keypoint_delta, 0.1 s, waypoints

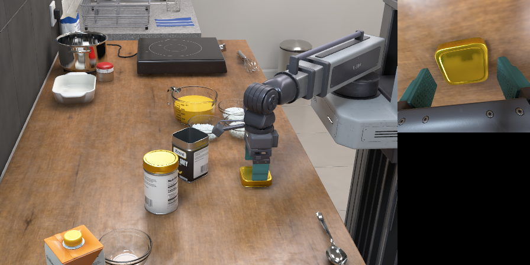R 158 697 1225, 0 100 0, -8 0 100, 94. Camera 738, 1 44 90, 100 -2 0

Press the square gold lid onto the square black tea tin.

R500512500500500500500499500
